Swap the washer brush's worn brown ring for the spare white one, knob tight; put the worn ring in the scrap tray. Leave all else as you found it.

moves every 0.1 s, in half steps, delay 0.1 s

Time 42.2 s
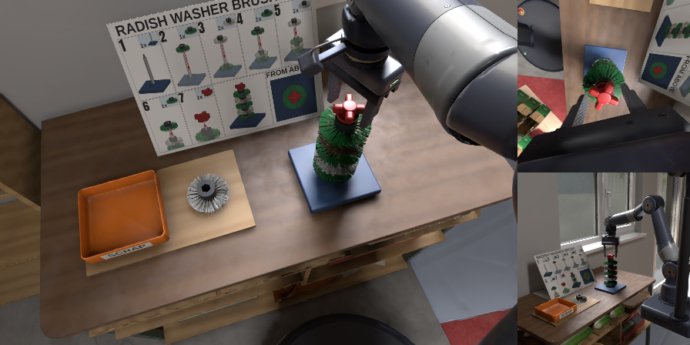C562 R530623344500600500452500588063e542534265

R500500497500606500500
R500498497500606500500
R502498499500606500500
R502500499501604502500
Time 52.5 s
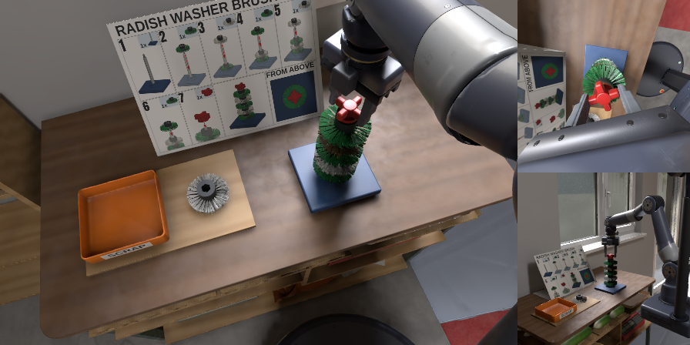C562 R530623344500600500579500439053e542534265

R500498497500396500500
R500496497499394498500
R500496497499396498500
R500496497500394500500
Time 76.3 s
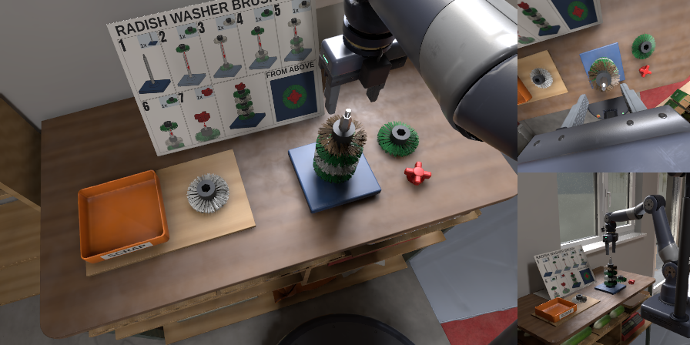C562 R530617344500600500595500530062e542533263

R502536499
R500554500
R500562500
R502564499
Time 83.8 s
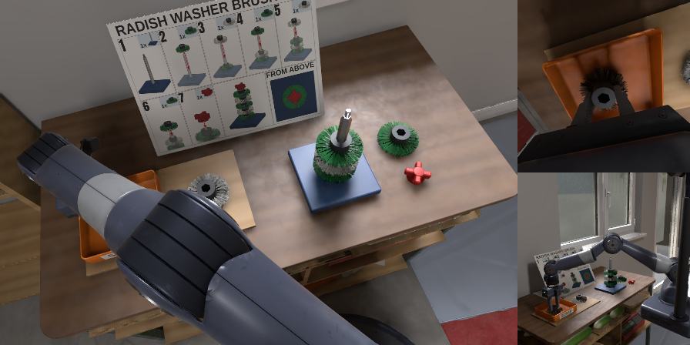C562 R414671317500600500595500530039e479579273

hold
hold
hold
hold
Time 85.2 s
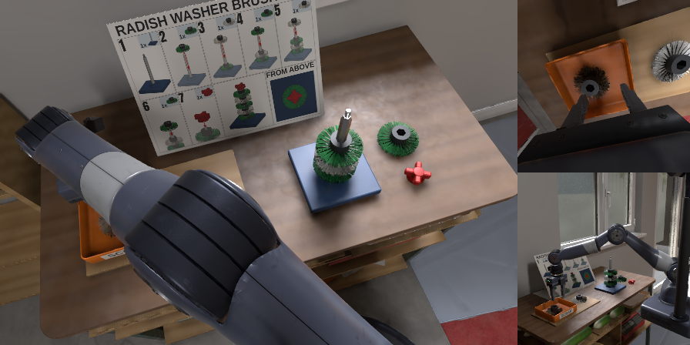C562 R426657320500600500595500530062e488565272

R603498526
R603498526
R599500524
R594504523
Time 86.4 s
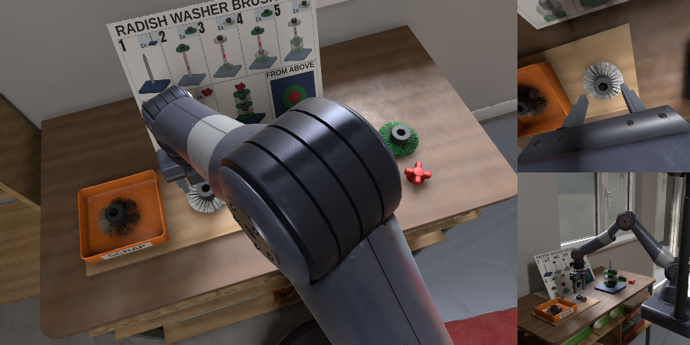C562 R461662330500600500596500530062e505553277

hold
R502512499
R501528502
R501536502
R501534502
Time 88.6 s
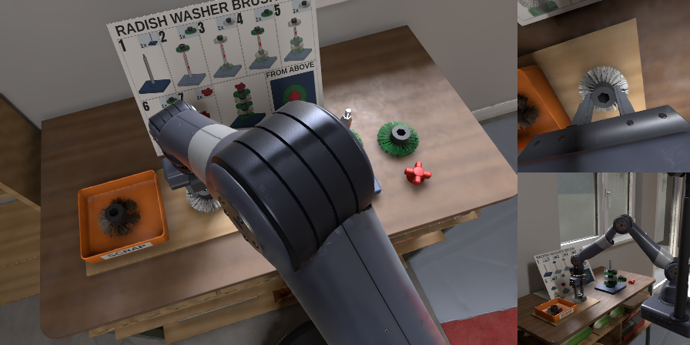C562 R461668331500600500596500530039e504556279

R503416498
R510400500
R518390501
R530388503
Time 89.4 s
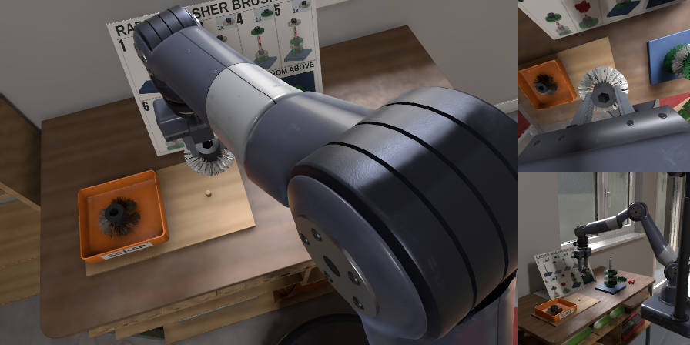C562 R473626333500600500595500530039e519540266

R591434516
R599448517
R605458518
R609472520
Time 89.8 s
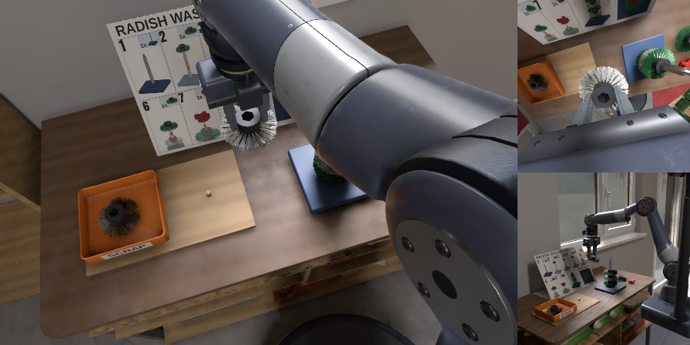C562 R494615337500600500595500530039e530535262

R609482520
R609490520
R610494519
R593498516
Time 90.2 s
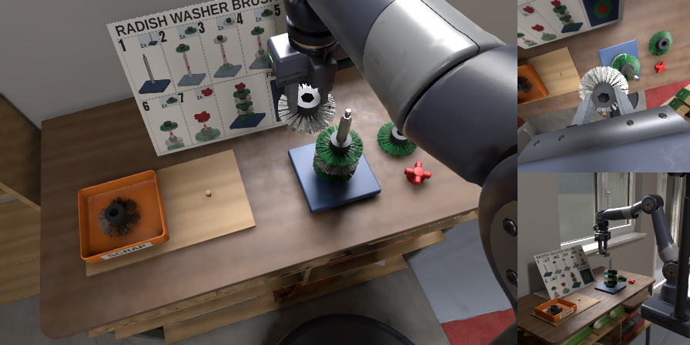C562 R517612342499600500595501530039e538533261

R577500513
R554504510
R531508505
R514508502
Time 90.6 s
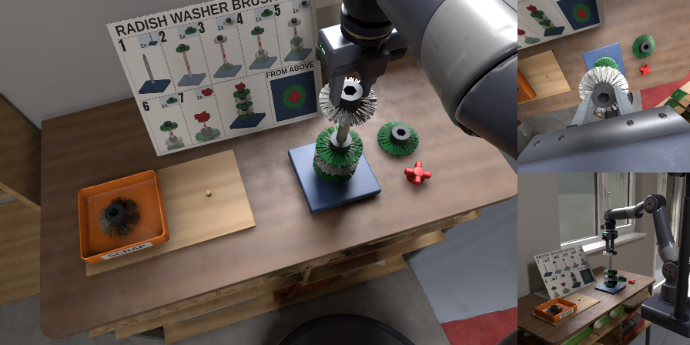C562 R530613344500600500595500530039e542533262

R504504499
R502502499
hold
R500500497500498500500
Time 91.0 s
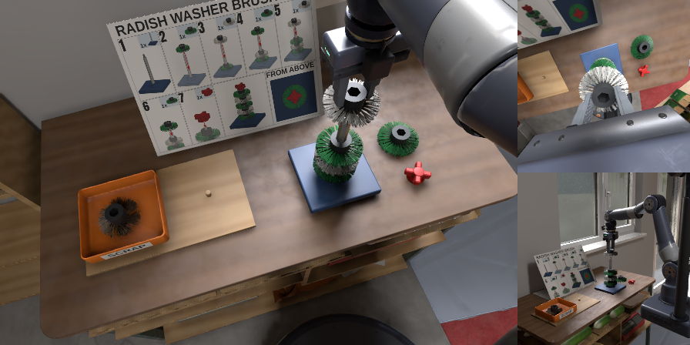C562 R530614344500600500595500530039e542533263

R500498497
hold
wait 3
R499500498
hold
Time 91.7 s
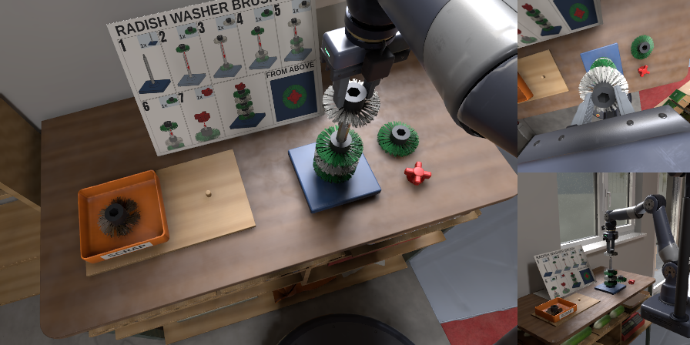C562 R530614344500600500595500531039e542533262

hold
hold
R502510499
R503522498
R502526499
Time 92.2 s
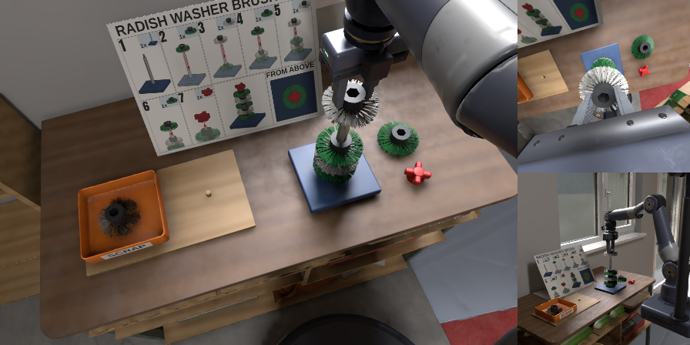C562 R530616344500600500595500531039e542533263

R502524499
R502524499
R502522499
R502524499
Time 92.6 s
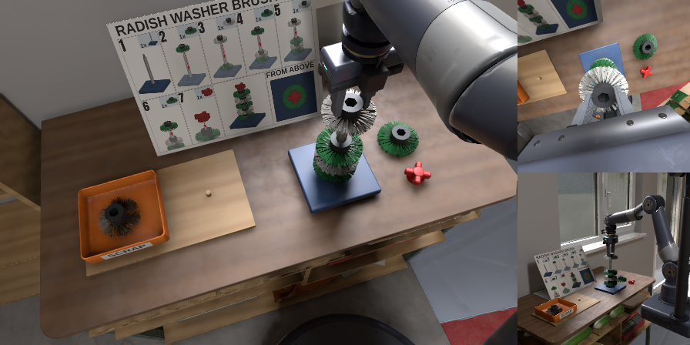C562 R530622344500600500595500531039e542534265

R500526497
R500534500
R500542500
R502546499
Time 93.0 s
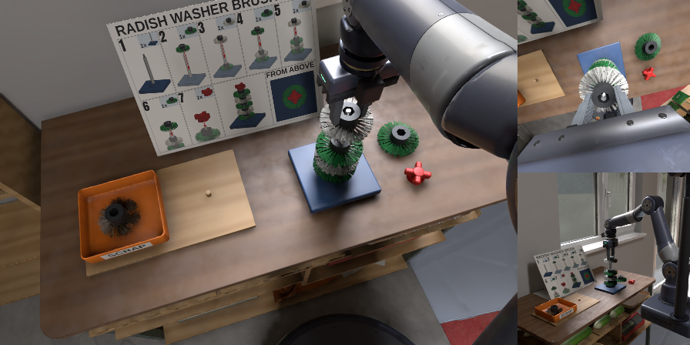C562 R530629344500600500595500531039e541535267

R502544499
R502536499
R502524499
R502514499
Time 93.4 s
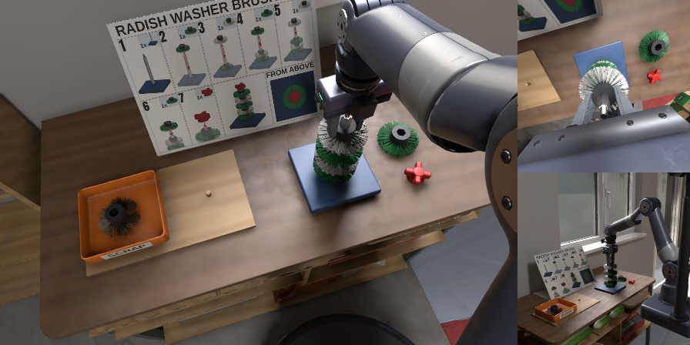C562 R530637344500600500595500530039e541537270

R502508499500500500523
hold
hold
hold
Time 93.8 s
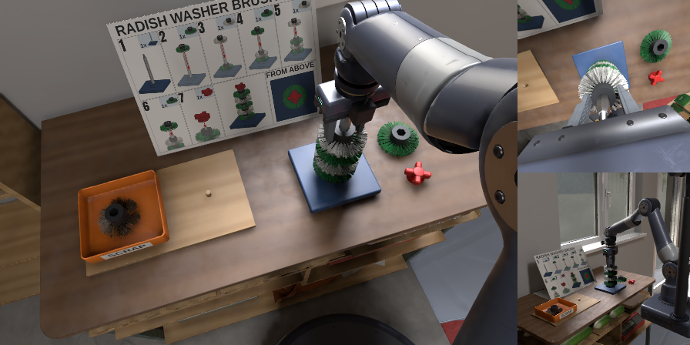C562 R530639344500600500595500530058e541537271

hold
hold
R500480497
R500460497
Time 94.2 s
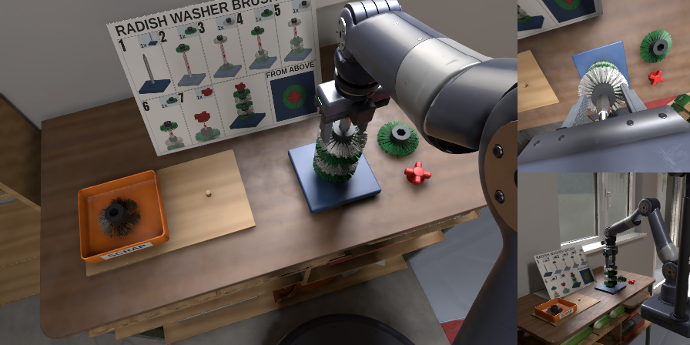C562 R530638344500600500595500530062e541537270

R500436497
R502422499
R503428500
R510444503
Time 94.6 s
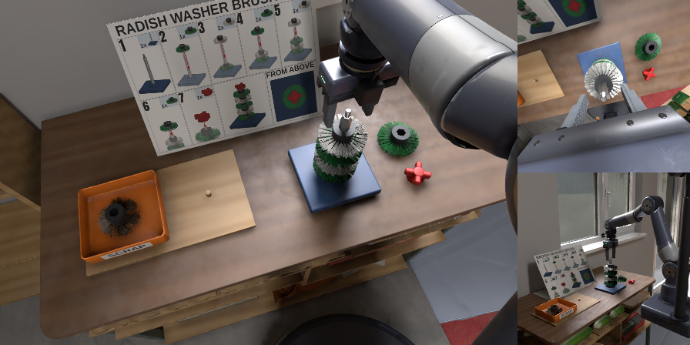C562 R530623344500600500595500531062e542534265

R527460513
R548472522
R572490534
R588506542
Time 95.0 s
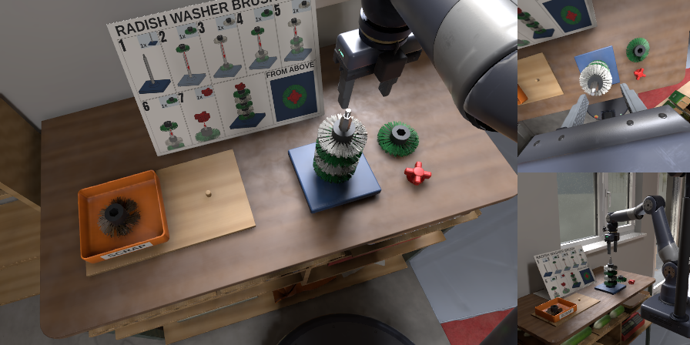C562 R540617349500600500595500531062e545535267

R594524548
R589538544
R578556539
R570572535
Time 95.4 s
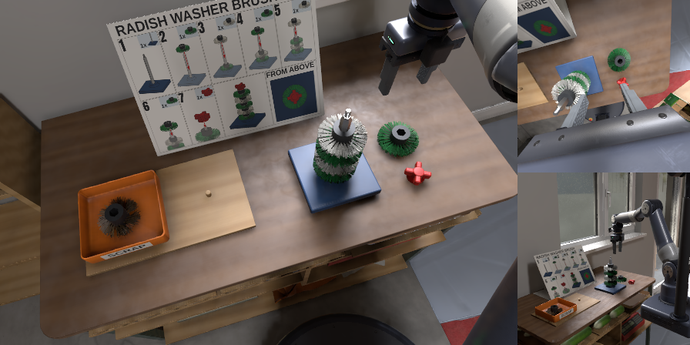C562 R559625359500600500595501531062e552542278

R554586527
R541596519
R527600513
R519602509
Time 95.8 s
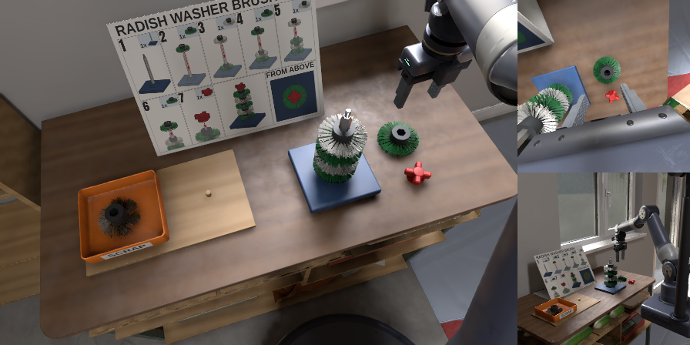C562 R568646364500600500595501531062e557550288

R510590503
R504572499
R502548499
R502530499
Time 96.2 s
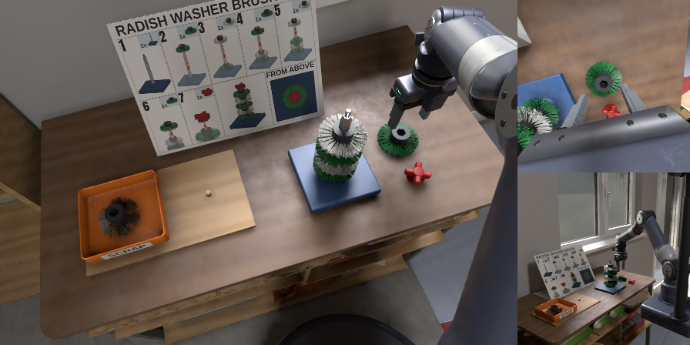C562 R570662364500600500595500531062e559557294

R499512498
R499506498
hold
hold
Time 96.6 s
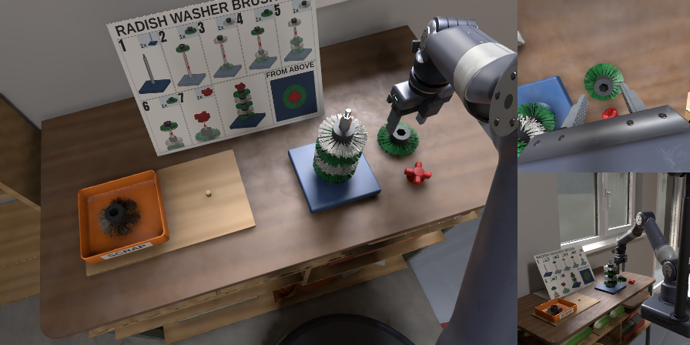C562 R570665364500600500595500530062e559558294

hold
R500512497
R500528497
R500538497
R500536500
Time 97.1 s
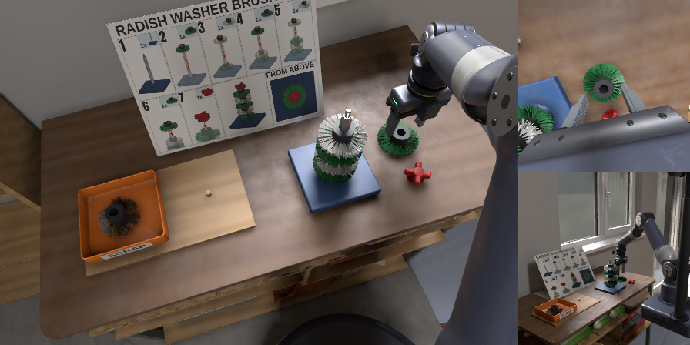C562 R570669364500600500595500530062e559560296

R500528500
R500516500
R500508497
R500504497
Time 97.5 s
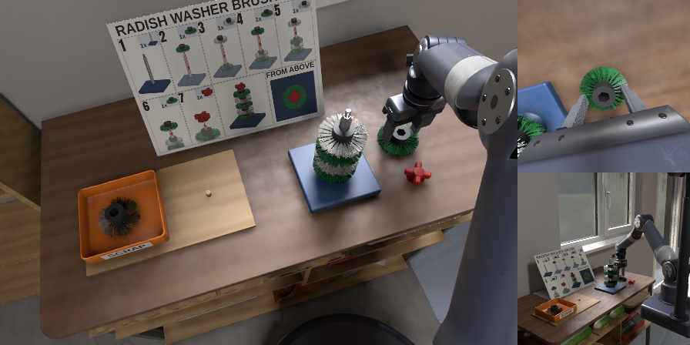C562 R570674364500600500595500530062e559563298

hold
R500498500500500500466
hold
hold
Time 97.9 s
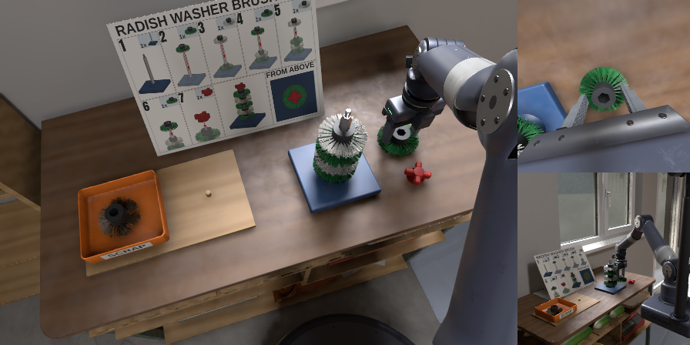C562 R570675364500600500595500530056e559563298

hold
R500498497
hold
hold
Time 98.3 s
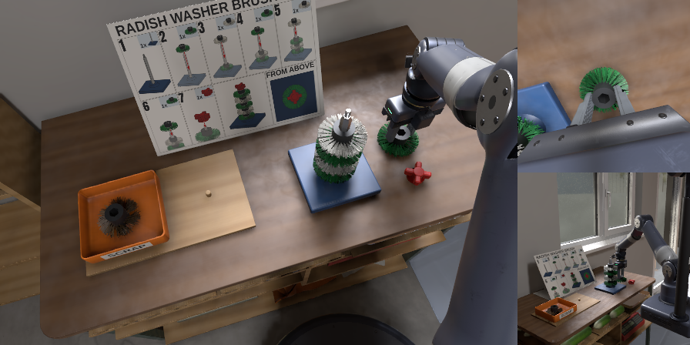C562 R569675364500600500595500530039e559563298

hold
R500482497
R500462497
R500440497
R499422498
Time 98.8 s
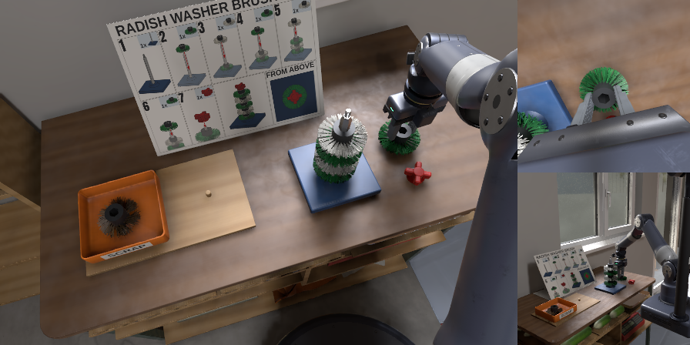C562 R570669364500600500595500530039e559559295

R498408497
R494400495
R489396491
R482394489
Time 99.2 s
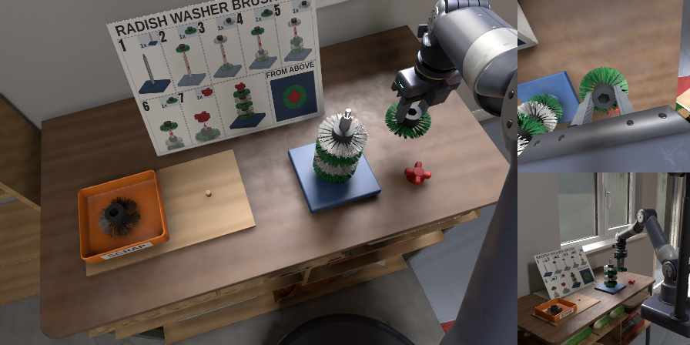C562 R569649364500600500595500530039e557550287

R474400484
R466402480
R454408474
R445418468
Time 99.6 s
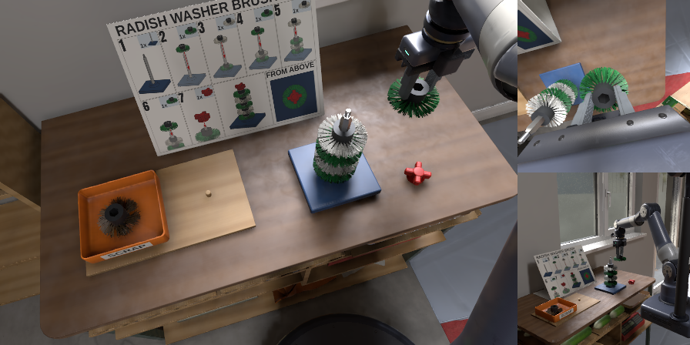C562 R562628361500600500595500531039e553542278

R431432463
R423446459
R418464456
R414478454
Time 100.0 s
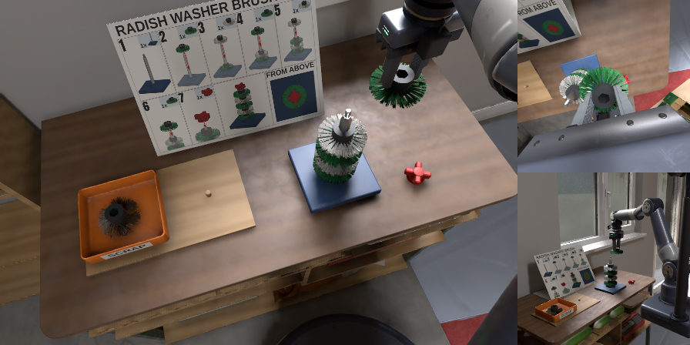C562 R547614353500600500595500531039e546536268

R426492460
R442500468
R465504479
R479506488
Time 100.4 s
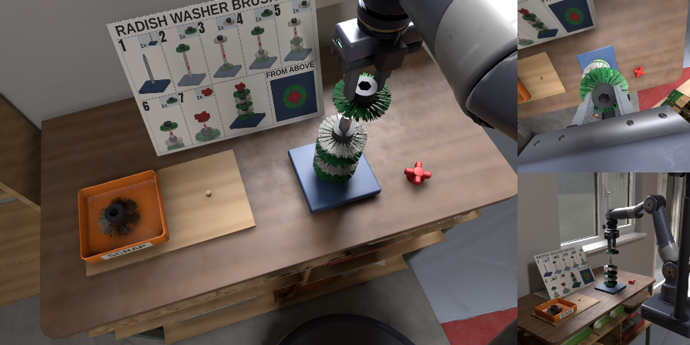C562 R532613345500600500595500531039e542533263

R491506494
R498506497500498500500
hold
hold
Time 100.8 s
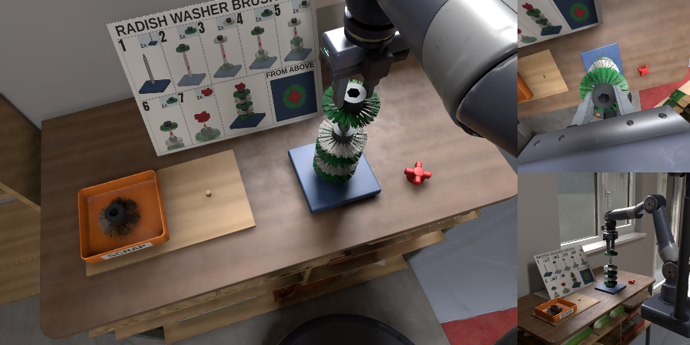C562 R530614344500600500595500531039e542533263

hold
R500508500
R501518502501502502500
R501524502
R502522499
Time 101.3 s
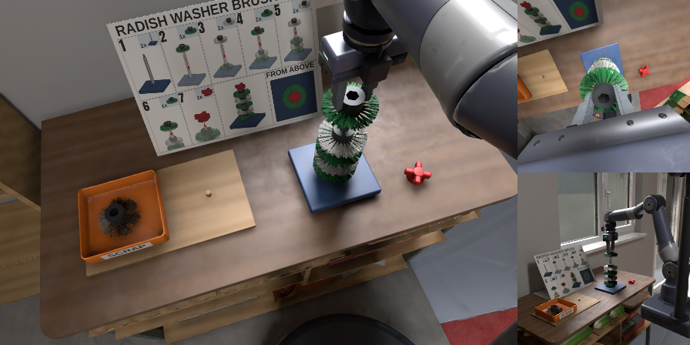C562 R530617344500600500595500531039e542533264

R502520499
R502520499
R500520500
R499520498
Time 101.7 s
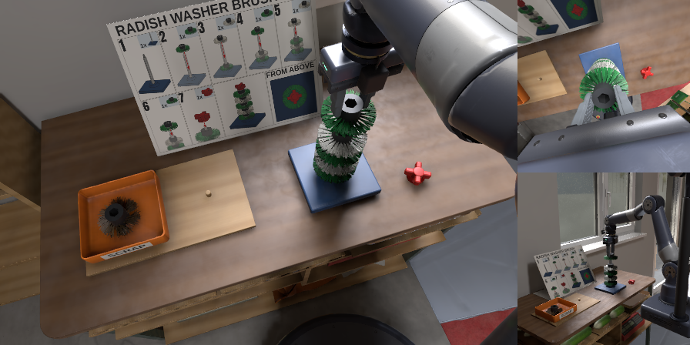C562 R530622344500600500595500530039e542534265

R500524497
R502528499
R502524499
R502518499
